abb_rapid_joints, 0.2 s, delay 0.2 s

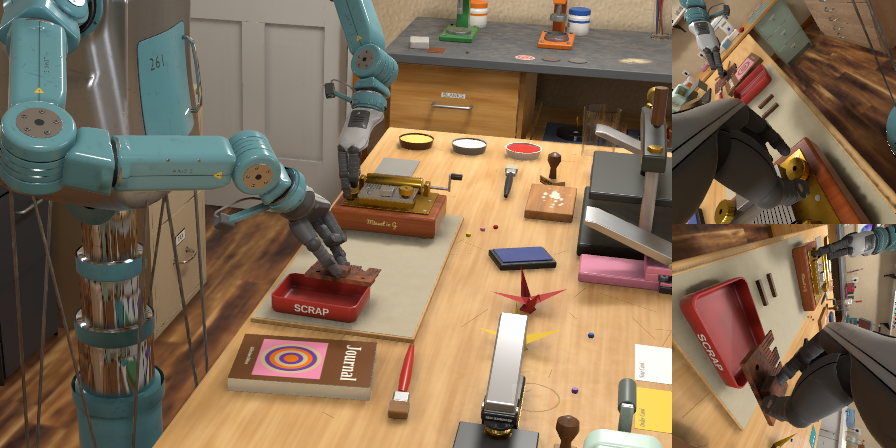R joints 37 61 -50 104 80 -40 -74, 490 -262 106, 57 -6 -82, 2 100 -6, 8, tips 16 30 124, 16 62 126, 7 45 63. L joints 96 41 -129 99 -50 28 114, 410 144 83, 0 0 -100, -1 100 0, 21, tips 15 -22 125, 15 -72 126, 7 -44 74. Torso joints 426. Base. Camera 843 -1717 755, -22 90 -36, 97 25 2
T_ROB_R: MoveAbsJ [37.4,60.7,-50.4,103.8,80.0,-40.2,-74.4], vmax, fine, tool0;
T_ROB_R: g_MoveTo 8.1;
T_ROB_R: Set_thumb [16.4,30.2,124.2];
T_ROB_R: Set_index [16.0,61.6,125.6];
T_ROB_R: Set_middle [6.6,45.0,63.1];
T_ROB_L: MoveAbsJ [96.5,41.4,-128.6,98.9,-50.0,27.8,113.8], vmax, fine, tool0;
T_ROB_L: g_MoveTo 20.7;
T_ROB_L: Set_thumb [15.1,-22.3,124.6];
T_ROB_L: Set_index [15.1,-72.1,125.6];
T_ROB_L: Set_middle [6.7,-43.9,73.7];
Set_torso [426.0];
Set_base [0.0,0.0,0.0];

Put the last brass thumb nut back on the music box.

T_ROB_R: MoveAbsJ [37.4,60.8,-50.4,104.0,80.0,-40.2,-74.3], vmax, fine, tool0;
T_ROB_R: g_MoveTo 0.0;
T_ROB_R: Set_thumb [16.4,45.2,119.2];
T_ROB_R: Set_index [18.4,46.1,120.4];
T_ROB_R: Set_middle [6.6,45.0,63.0];
T_ROB_L: MoveAbsJ [94.6,41.0,-128.2,97.7,-49.9,27.1,112.6], vmax, fine, tool0;
T_ROB_L: Set_thumb [15.3,-22.0,124.7];
T_ROB_L: Set_index [15.0,-72.2,125.6];
T_ROB_L: Set_middle [6.6,-43.9,73.8];
Set_base [-0.1,0.1,0.0];
